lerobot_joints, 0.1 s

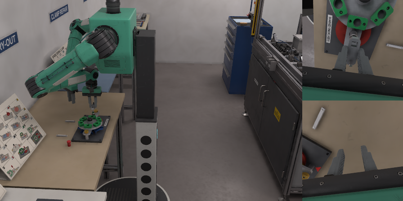R joints 75 39 -125 117 -126 59 -133, 385 -178 101, 0 0 -100, 72 -69 0, 35. L joints 58 3 -115 118 49 -85 -144, 215 -61 129, 0 0 -100, 100 4 0, 21. Torso joints 906. Base. Camera -230 1693 1009, 4 -90 -43, -100 -5 1
{"right_j1.pos": 75.2, "right_j2.pos": 38.6, "right_j3.pos": -125.1, "right_j4.pos": 117.4, "right_j5.pos": -125.5, "right_j6.pos": 58.9, "right_j7.pos": -133.2, "right_grip.pos": 32, "left_j1.pos": 57.5, "left_j2.pos": 3.3, "left_j3.pos": -114.8, "left_j4.pos": 117.9, "left_j5.pos": 48.8, "left_j6.pos": -85.0, "left_j7.pos": -144.0, "left_grip.pos": 19, "t1.pos": 905.8, "forward.pos": 0.0, "left.pos": 0.0, "turn_left.pos": 0.0}

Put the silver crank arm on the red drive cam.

{"right_j1.pos": 75.2, "right_j2.pos": 38.6, "right_j3.pos": -125.1, "right_j4.pos": 117.4, "right_j5.pos": -125.5, "right_j6.pos": 59.0, "right_j7.pos": -133.2, "right_grip.pos": 32, "left_j1.pos": 57.2, "left_j2.pos": 2.4, "left_j3.pos": -115.9, "left_j4.pos": 116.1, "left_j5.pos": 48.5, "left_j6.pos": -83.8, "left_j7.pos": -146.4, "left_grip.pos": 0, "t1.pos": 905.8, "forward.pos": -0.1, "left.pos": -0.1, "turn_left.pos": 0.0}
